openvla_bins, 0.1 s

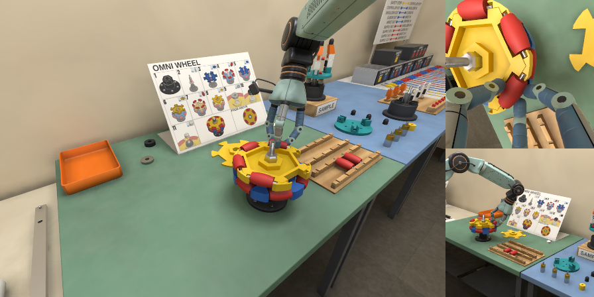R 142 -17 536, -17 98 13, 38 -6 92, 21, tips 0 -30 148, 11 7 148, -11 7 147. Base. Camera 376, -2 -86 -51

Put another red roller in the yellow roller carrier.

128 128 128 128 128 128 11 128 128 128 128 128 128 128 128 128 128 128 128
